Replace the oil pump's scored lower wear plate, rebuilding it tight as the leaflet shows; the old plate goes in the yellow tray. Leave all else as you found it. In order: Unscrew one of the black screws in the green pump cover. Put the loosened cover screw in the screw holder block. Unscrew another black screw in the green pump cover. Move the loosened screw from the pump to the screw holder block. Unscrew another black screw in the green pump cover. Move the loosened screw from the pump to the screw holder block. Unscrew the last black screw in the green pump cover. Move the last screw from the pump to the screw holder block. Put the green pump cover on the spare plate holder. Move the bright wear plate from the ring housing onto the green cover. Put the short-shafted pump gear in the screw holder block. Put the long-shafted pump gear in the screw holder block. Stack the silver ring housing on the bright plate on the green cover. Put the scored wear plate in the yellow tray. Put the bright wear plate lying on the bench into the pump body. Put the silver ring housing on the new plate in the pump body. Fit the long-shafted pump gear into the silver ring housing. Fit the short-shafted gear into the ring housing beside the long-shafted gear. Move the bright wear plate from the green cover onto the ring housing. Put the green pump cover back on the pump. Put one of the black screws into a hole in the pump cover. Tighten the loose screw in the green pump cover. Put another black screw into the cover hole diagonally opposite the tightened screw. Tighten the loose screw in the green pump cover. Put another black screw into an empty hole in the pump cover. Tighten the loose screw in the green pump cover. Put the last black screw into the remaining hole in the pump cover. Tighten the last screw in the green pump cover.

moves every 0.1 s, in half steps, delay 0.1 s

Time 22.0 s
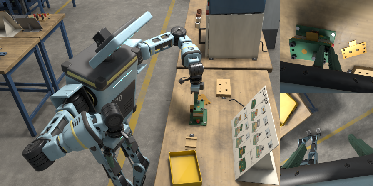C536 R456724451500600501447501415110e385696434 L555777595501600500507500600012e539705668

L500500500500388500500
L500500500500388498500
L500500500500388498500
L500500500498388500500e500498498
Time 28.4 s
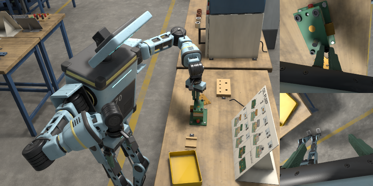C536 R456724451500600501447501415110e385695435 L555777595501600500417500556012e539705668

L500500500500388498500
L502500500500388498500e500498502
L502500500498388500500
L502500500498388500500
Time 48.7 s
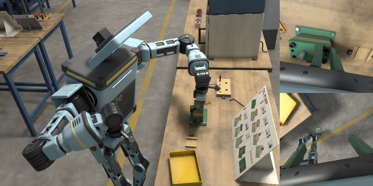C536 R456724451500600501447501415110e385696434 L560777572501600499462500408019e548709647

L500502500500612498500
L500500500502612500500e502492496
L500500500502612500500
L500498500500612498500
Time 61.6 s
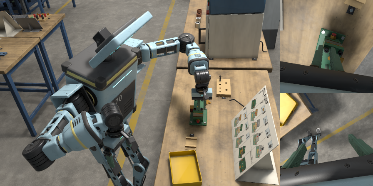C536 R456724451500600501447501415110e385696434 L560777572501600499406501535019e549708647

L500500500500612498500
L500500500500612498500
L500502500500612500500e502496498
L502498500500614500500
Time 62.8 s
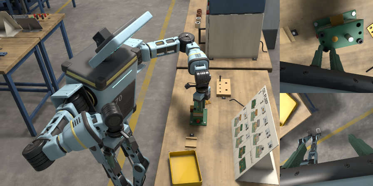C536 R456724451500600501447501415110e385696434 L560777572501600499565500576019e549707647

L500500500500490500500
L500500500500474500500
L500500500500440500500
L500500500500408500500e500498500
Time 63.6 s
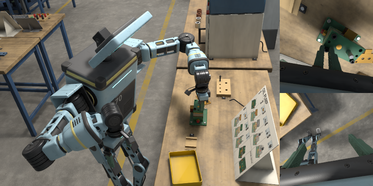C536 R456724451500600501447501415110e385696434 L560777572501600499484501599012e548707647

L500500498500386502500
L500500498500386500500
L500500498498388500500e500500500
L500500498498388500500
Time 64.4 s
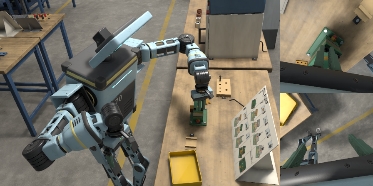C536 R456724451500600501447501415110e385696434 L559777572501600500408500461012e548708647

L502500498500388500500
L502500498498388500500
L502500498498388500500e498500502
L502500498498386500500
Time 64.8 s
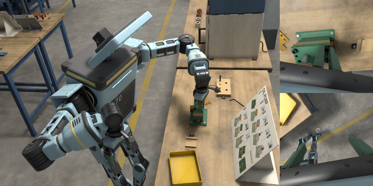C536 R456724451500600501447501415110e385696434 L559777572501600500459500409012e548709647

L502500498498386500500
L502500500498388500500
L502500500498388500500e500500502
L502500500498388500500
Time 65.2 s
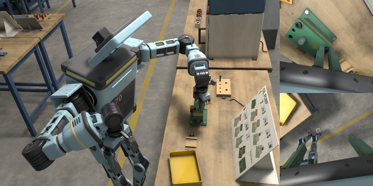C536 R456724451500600501447501415110e384695435 L559776572501600500542499409012e548710648

L502500500500390500500
L502500500500426500500
L502500500500470500500
hold
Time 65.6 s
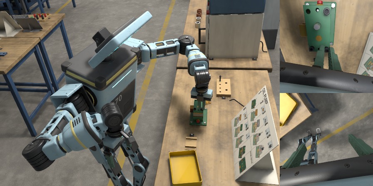C536 R456724451500600501447501415110e385695435 L559776572501600500593499462012e548711648

hold
L502500500500512500510
L502500500500530500507e500492500
L500500500500564500500
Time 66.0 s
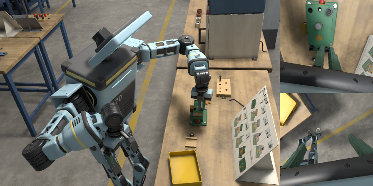C536 R456724451500600501447501415110e385696435 L559776572501600500592499461014e548711648

L500500500500596500500
L498502500500610500500
L500500500500612498500e502492500
L500498500500612498500
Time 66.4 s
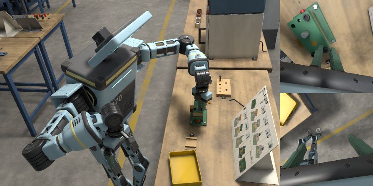C536 R456724451500600501447501415110e384695435 L560776572501600499550499414019e548710648

L500498500502612500500
L500498500502614500500
L500502500500614500500e500494498
L500502500500612500500
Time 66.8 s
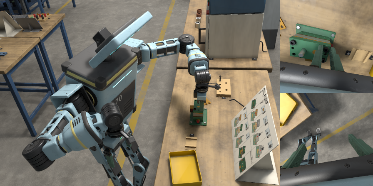C536 R456724451500600501447501415110e385696434 L560776572501600500468500405019e548710647

L500500500500612498500
L500500500502612498500e500496500
L500500500502612498500
L500500500500612500500
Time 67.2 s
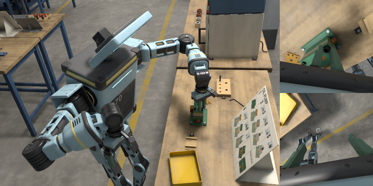C536 R456724451500600501447501415110e385696435 L560776572501600499407501462019e548708647

L500502500500612500500e500494500
L500498500500612498500
L500498500502612498500
L500500500502612500500
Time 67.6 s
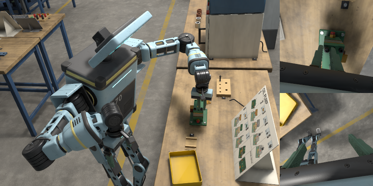C536 R456724451500600501447501415110e384695435 L560776572501600499416501554019e548708647

L500500500500614500500e502494500
L500500500500614498500
L500500500500612498500
L500498500500604500500
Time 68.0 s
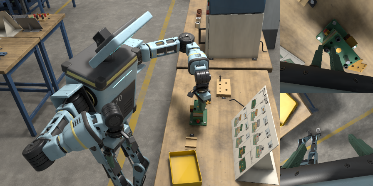C536 R456725451500600501447501415110e385696434 L560777572501600499476501597019e549707647

L500502502500564500500e500494498
L500502500500522500500
hold
hold
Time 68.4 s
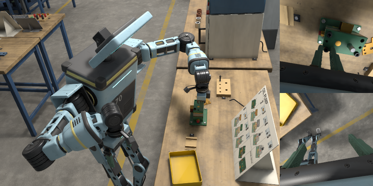C536 R456724451500600501447501415110e385696434 L560776572501600499525501597019e549706647

L500500500500488500481
L500498500500472500500
L500498500500438500500
L500498500500408500500
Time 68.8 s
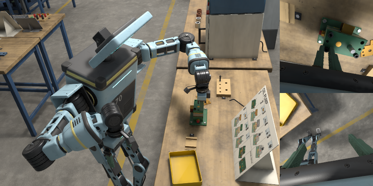C536 R456724451500600501447501415110e385696434 L560776572501600499515501599012e549707647

L500498500500396500500
L500498500500392500500e500498500
L500498498498392500500
L500498498498392500500
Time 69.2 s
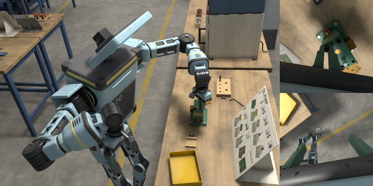C536 R456724451500600501447501415110e385696434 L560776572501600500444501583012e549707647

L500498498498392502500e500500500
L500498498498392502500
L500498498498392500500
L500498498500392500500
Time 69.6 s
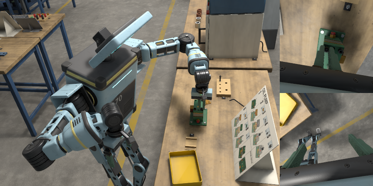C536 R456724451500600501447501415110e385696434 L559776572501600499401501515012e548708647

L502498498498392502500e500498498
L502498498498392500500
L502498498498392500500
L502498498498392500500
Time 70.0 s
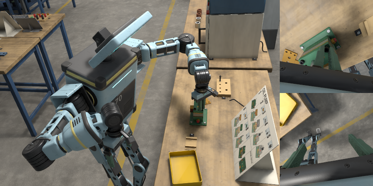C536 R456724451500600501447501415110e385696434 L559776572501600500428500430012e548709648

L502498498500392500500e500500500
L502500498500392500500
L502500500498392500500
L502500500498392500500e500500502
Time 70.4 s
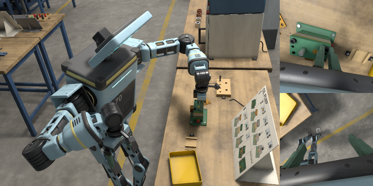C536 R456724451500600501447501415110e385695435 L559776572501600500492500400011e548709647

L502500500498392500500
L502500500500392500500
L502500500500392500500
L502500500498400500500e498500500
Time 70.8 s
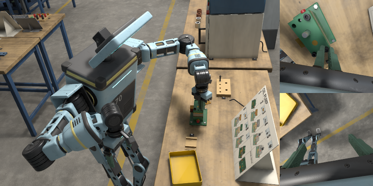C536 R456724451500600501447501415110e385696434 L559776572501600500567499426011e548710648

L500500500498438500500
L500498500500478500500
L500498500
L500496500
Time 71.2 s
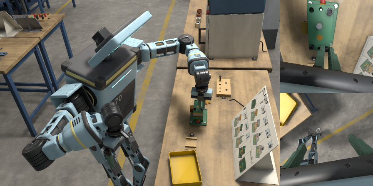C536 R456724451500600501447501415110e384695435 L560776572501600499594499466011e548710648

hold
hold
hold
L500480500
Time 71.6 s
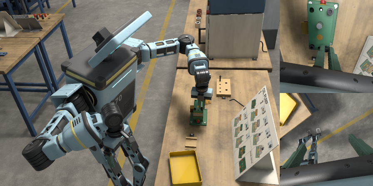C536 R456724451500600501447501415110e384695435 L560775572501600499594499466011e548710648

L500460500
L500450500
L500448504
L509446517500504500500
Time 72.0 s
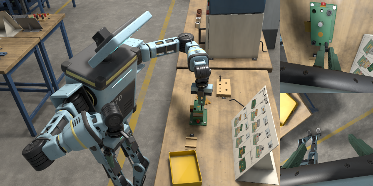C536 R456724451500600501447501415110e384695435 L560767572501600499594499466011e548707648

L520448535500510500500
L534468560500522500500
L545488581500538500500
L550504591500550500500e470498564
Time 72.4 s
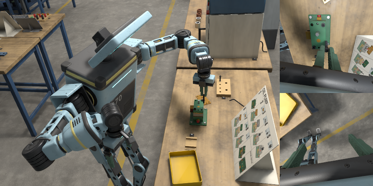C536 R456724450500600501447501415110e384695435 L566758585501600499586498450011e544704659

L552510591502554500500
L552514589502556500500
L549518587500556500500
L550522589500556500500
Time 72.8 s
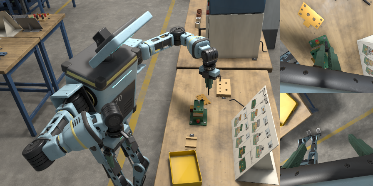C536 R456724450500600501447501415110e385696434 L576761603500600499563499422011e539705668

L550522589500558498500
L551520587500558498500
L549520587502558498500
L550520589502556498500
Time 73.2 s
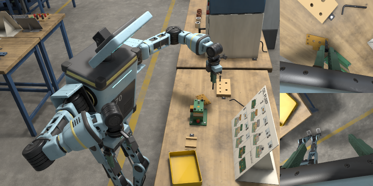C536 R456724451500600501447501415110e385696434 L587765622500600499524499403011e533706676

L550520589500556500500
L552520589500558500500
L549522587500554498500e498498502
L545524579502542498500e504498496
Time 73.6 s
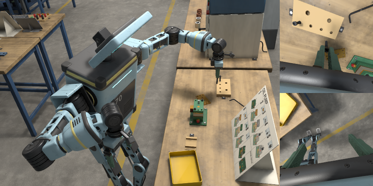C536 R456724451500600501447501415110e385696434 L597770642499600499482499402011e530708679

L540526568502530498500
L527530544500518498500
L513528523
L505518510502502500500
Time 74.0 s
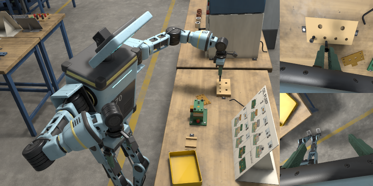C536 R456724451500600501447501415110e385696434 L604776655500600499463499407011e531708678

hold
hold
hold
L502506498
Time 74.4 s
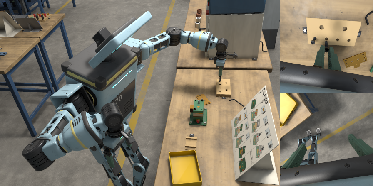C536 R456724451500600501447501415110e385696434 L605777656500600500463500407011e532709677

L506514498
L504522498500500502500
L502526498
L500528500
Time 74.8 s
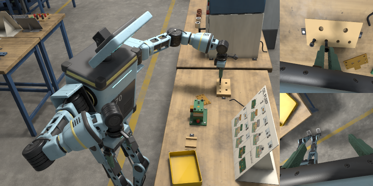C536 R456724451500600501447501415110e385696434 L605781655499600500463500407011e533710676

L500530502
L500526500
L500520500
L500510500
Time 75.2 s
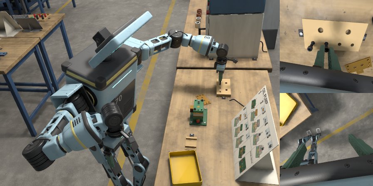C536 R456724451500600501447501415110e385696434 L605787656499600500463500407011e534711674

hold
L500506500
hold
L500506500500500500510
L500504500
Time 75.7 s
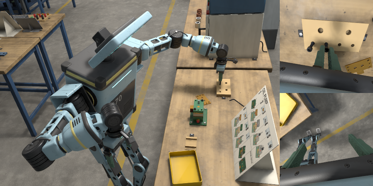C536 R456724450500600501447501415110e385696434 L605787656499600500463500407011e534712674

L500498500
L496480496498502500500
L491460489498508500500
L478456469500534500500
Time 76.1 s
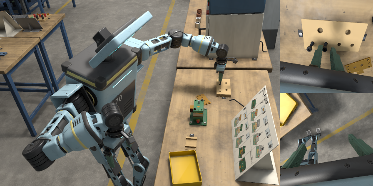C536 R456724451500600501447501415110e385696434 L605786655499600500462500407021e534711675

L465464450500562500500
L465476446500582500500
L467486450500590500500
L467490452500592500500e496490504
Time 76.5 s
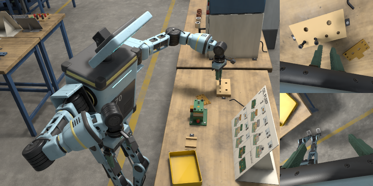C536 R456724450500600501447501415110e385696434 L599778646500600500428500431021e531709678

L467490452498594500500
L467488450498594500500
L467490452500594500500
L469490452500594500500
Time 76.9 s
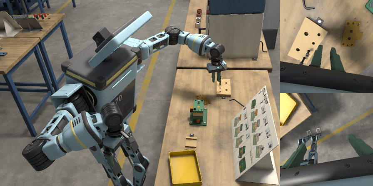C536 R456724451500600501447501415110e385696435 L592775635500600500400500495021e530708679

L467490452498594500500
L467490452498592500500
L469488452500592498500
L469488450500594498500e509492489
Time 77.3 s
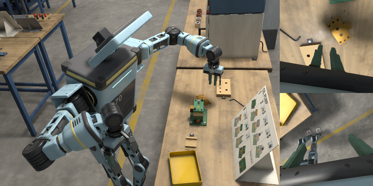C536 R456724451500600501447501415110e385696434 L585773624500600500421500561021e531708678

L467490452500594500500
L467488452500594500500
L467490452500594500500
L469490452498592500500
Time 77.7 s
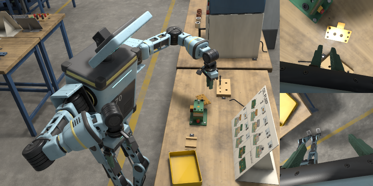C536 R456724451500600501447501415110e385696434 L578770613500600500481500598021e533707675

L467490452498592500500
L467488450500594500500e517492477
L467490450500592500500
L465502446500578500500
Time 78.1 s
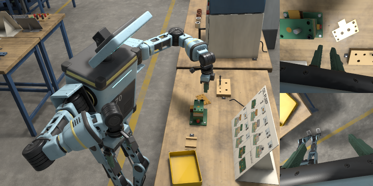C536 R456724451500600501447501415110e385695435 L571768603500600500550500587021e537707671

L465516448500558500500
L478526467500532500500
L491532489
L498524498
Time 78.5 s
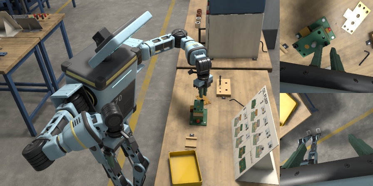C536 R456724450500600501447501415110e385695435 L565771592500600500583499556021e541708665

hold
hold
L502500500500500500500
hold
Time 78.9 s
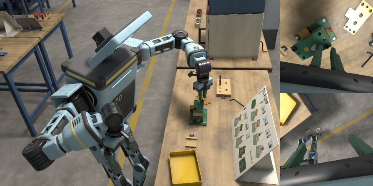C536 R456724451500600501447501415110e385695435 L564774592500600500583500556021e541709664

L500502502
L498508504
L498516506
L498518504
